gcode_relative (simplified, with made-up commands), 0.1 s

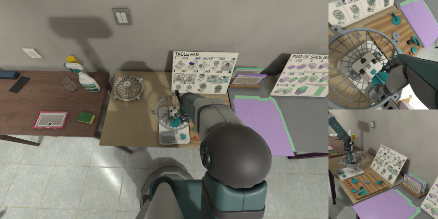R 9 506 160, -60 -10 -80, 79 10 -60, 34, tips 15 22 124, 21 71 125, 4 71 125. Base. Head 90 65. Camera -60 234 884, 0 42 -91, 100 0 0

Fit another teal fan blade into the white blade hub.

G91 G1 X2.5 Y0.6 Z-0.1 A-0.3 B0.0 C-0.2 S33.6
